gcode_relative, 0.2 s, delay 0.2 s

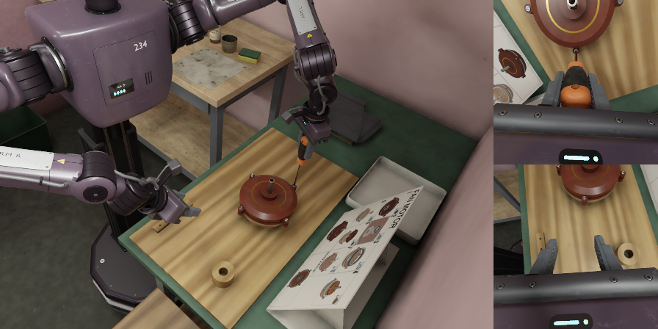R 420 -55 210, 0 67 -74, 100 0 0, 52. L 497 304 230, 0 0 -100, -92 40 0, 32. Base. Camera 865 -371 924, -45 53 -72, 70 71 8

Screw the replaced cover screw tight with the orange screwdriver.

T1 G91 G1 X-0.3 Y-0.1 Z0.1
T2 G91 G1 X-1.3 Y0.6 Z0.1 A0.0 B0.0 C22.6 S0.0
